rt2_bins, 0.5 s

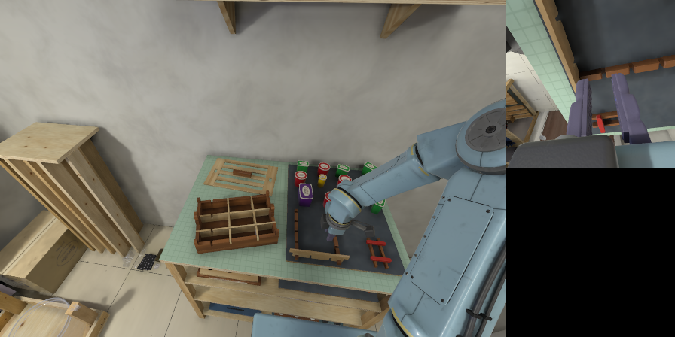R 417 -1 104, 0 1 -100, 100 0 0, 20. Camera 22 196 740, 73 10 -68, 13 -99 0

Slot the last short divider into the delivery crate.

0 102 144 109 127 128 127 184
